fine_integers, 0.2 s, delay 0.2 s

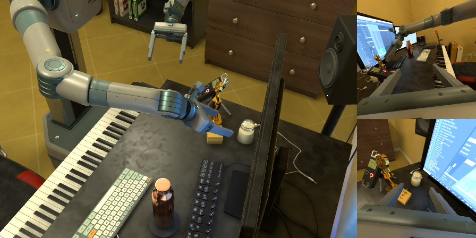R 856 -247 148, 46 58 -67, 79 -61 1, 90. L 544 -69 185, 33 -92 -21, -94 -34 0, 110. Camera 1095 -1058 1087, -30 60 -74, 89 46 1
85640,-24715,14782,-23213,-11388,-10411,8986,54353,-6938,18502,16449,-11502,13244,10994

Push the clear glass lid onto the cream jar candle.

84865,-25698,15324,-23158,-11400,-10332,8986,54400,-6921,18479,16453,-11482,13235,10993
